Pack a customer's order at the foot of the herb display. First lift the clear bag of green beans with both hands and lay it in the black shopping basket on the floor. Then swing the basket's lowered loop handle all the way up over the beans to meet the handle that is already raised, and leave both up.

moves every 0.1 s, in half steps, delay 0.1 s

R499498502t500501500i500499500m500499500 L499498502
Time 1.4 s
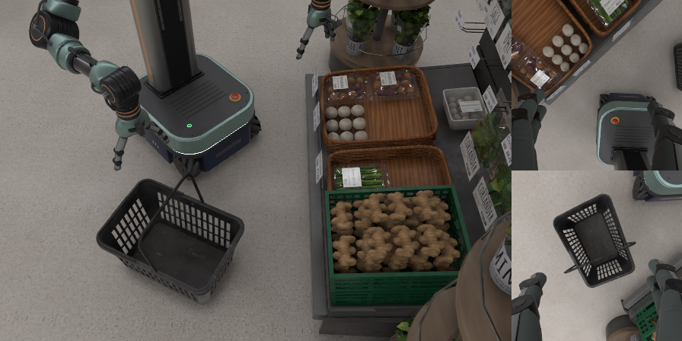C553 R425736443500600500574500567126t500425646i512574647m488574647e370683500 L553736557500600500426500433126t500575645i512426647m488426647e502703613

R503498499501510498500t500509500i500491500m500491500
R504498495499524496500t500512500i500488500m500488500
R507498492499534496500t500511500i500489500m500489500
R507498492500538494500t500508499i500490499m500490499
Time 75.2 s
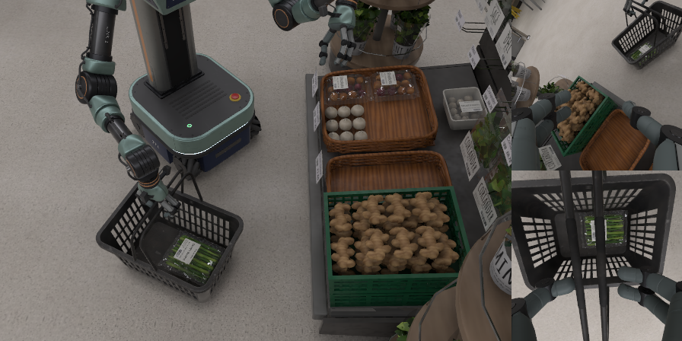C553 R431792431503600498590496456047t500467630i512531630m488532631e385730499 L556706502477569431455555570065t500542645i512460646m488459646e533722583

Ri500495500m500495500
Rm500495500
Rt500506500i500495500m500495500
Ri500495500m500495500
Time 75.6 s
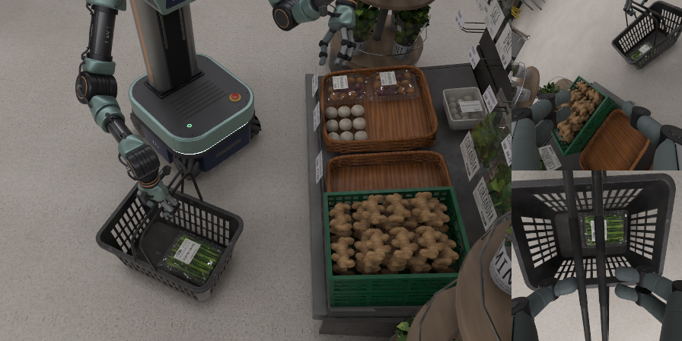C553 R431792431503600499590496456039t500471630i512527630m488527631e385730499 L557706502477569431455555570065t500542645i512460646m488459646e533722583

Ri500495500m500495500
Rt500503499i500495500m500495500
Ri500495500m500495500
Rt500503499i500495500m500495500
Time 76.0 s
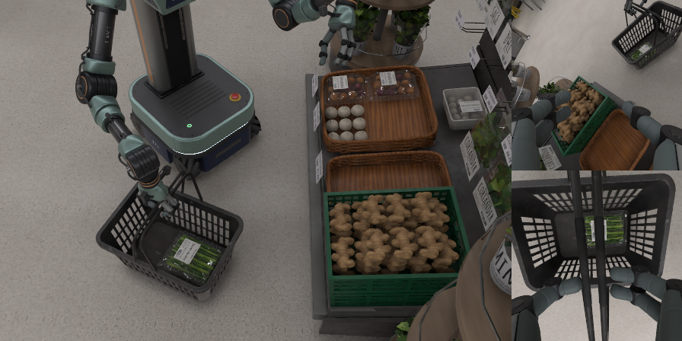C553 R431792431503600499590496456030t500475630i512522630m488522631e385730499 L557706502477569431455555570065t500542645i512460646m488459646e533722583

Rt500503500i500495500m500495500
Rt500504500i500495500m500495500
Rt500499500i500495500m500495500
Ri500495500m500495500
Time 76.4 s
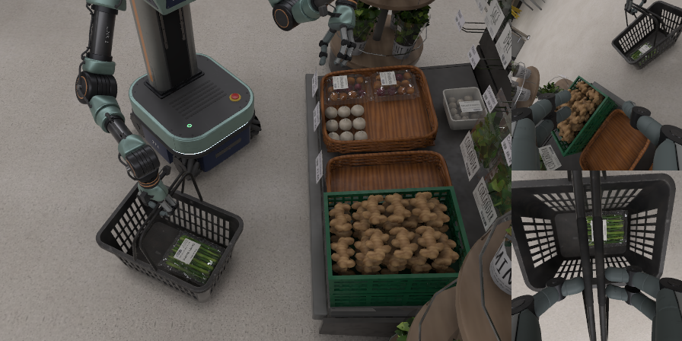C553 R431792431503600499590496456021t500478630i512516630m488516631e385730499 L557706502477569431455555570065t500542645i512460646m488459646e533722583

Ri500495500m500495500
Ri500495500m500495500
Ri500495500m500495500
R499498502t500503500i500500499m500499500
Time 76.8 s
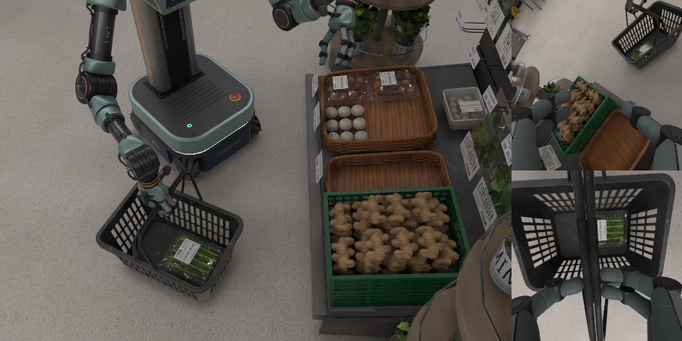C553 R431792431503600498590496456016t500476629i512510631m488510631e385730499 L557706502477569431455555570065t500542645i512460646m488459646e533722583

Rt500506499i500499499m500498498
Rt500509497i500496497m500496497
Rt500509496i500494497m500494496
hold
Rt500509496i500492496m500492496
Ri500493497
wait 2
Rt500505498i500496498m500496498
Rt500500499i500499500m500499500
Rt500498500i500501500m500501500
Rt500497500i500503500m500503500
Rt500497500i500504500m500504500
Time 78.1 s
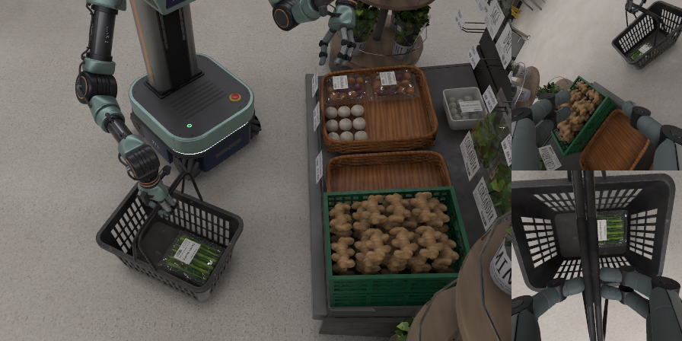C553 R431792431503600499590496456017t500477629i512511631m488511631e385730499 L557706502477569431455555570065t500542645i512460646m488459646e533722583

Rt500493500i500512500m500512500
Rt500490501i500516500m500515500
Rt500495501i500513500
Rt500499501
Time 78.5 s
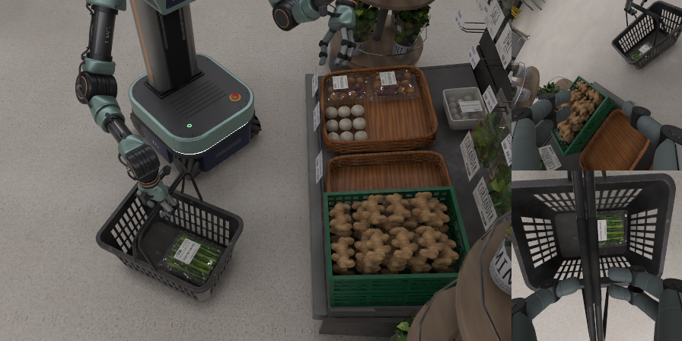C553 R431792431503600499590496456039t500469630i512525631m488525631e385730499 L556706502477569431455555570065t500542645i512460646m488459646e533722583

hold
R497492501t500494504i500509505m500509505
R494484504t500494503m500509505
R492466505t500494504i500510508m500510508
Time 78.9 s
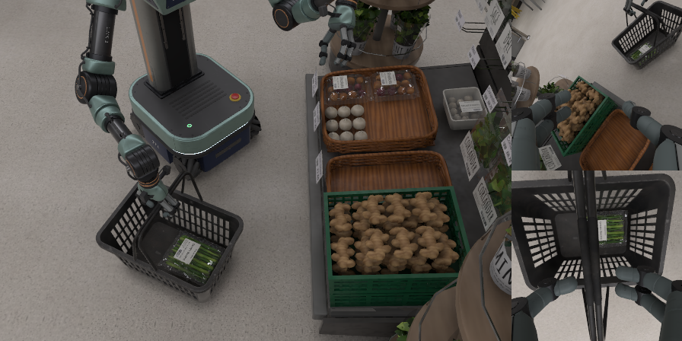C553 R430791431503600498589496456047t500467632i512531633m488531634e385730499 L557706502477569431455555570065t500542645i512460646m488459646e533722583

R494448504t500493508i500507508m500507508
R494426500t500495507m500505506
R491412497i500502503
R478404490
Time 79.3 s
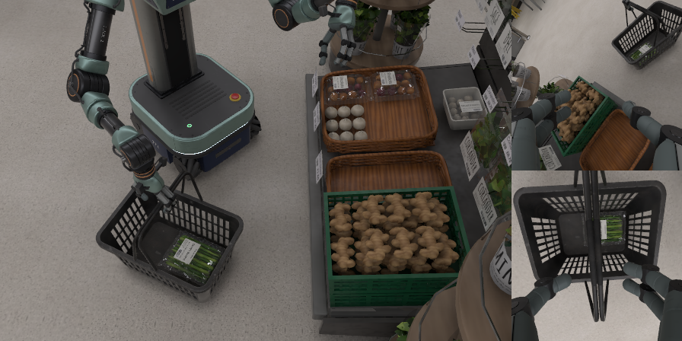C553 R429780432503600498590496456064t500459640i512541642m488541642e380727497 L556706502477569431455555570065t500542645i512460646m488459646e533722583

R468406484
R463414480
R463430478t500499500
R474454484
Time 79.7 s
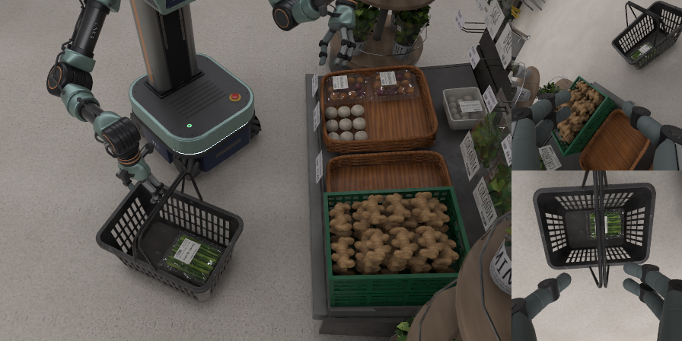C553 R422760428503600498589496456065t500459641i512541642m488541642e370714489 L556706502477569431455555570065t500542645i512460646m488459646e533722583

R486478493
hold
hold
hold
